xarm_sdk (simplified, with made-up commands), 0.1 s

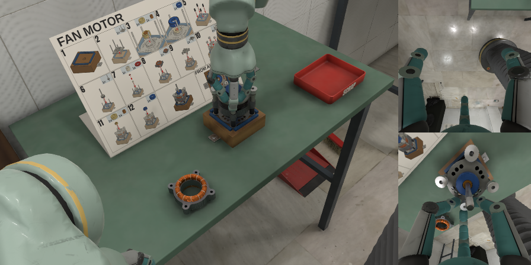R 563 -231 127, 0 0 -100, -99 16 0, 20, tips 0 -18 147, 15 10 147, -17 7 147. L 539 290 231, 0 0 -100, 0 -100 0, 142, tips 0 82 147, 71 -41 147, -71 -41 147. Base. Camera 377 362 676, 29 -63 -72, -93 -35 -7
right.set_servo_cartesian([563.2, -231.3, 126.6, -179.8, 0.0, -99.0])
right.set_gripper_position(120)
right.move_thumb(0.0, -18.0, 146.9)
right.move_index(15.0, 9.6, 146.5)
right.move_middle(-16.9, 6.9, 146.8)
left.set_servo_cartesian([539.3, 290.2, 231.2, 180.0, 0.1, 0.0])
left.set_gripper_position(850)
left.move_thumb(0.0, 82.0, 146.6)
left.move_index(71.1, -41.1, 146.5)
left.move_middle(-71.1, -41.0, 146.5)
base.move(0.0, 0.0, 0.0)

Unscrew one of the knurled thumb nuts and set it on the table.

right.set_servo_cartesian([563.2, -231.1, 126.5, -179.8, 0.5, -136.4])
right.set_gripper_position(104)
right.move_thumb(0.0, -15.1, 146.9)
right.move_index(13.0, 8.2, 146.5)
right.move_middle(-13.9, 6.4, 146.7)
left.set_servo_cartesian([539.3, 290.1, 231.2, 180.0, 0.0, 0.0])
base.move(0.1, 0.2, 0.0)
